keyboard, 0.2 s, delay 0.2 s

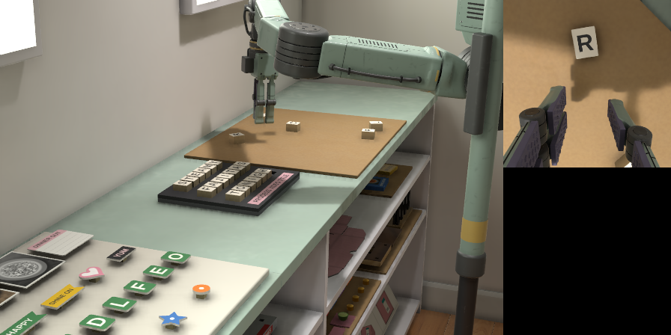R 22 474 1923, -3 100 -2, -31 1 95, 39. Base. Camera 547, 0 30 95, 100 0 0

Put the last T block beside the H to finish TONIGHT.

> f4 w52 e9
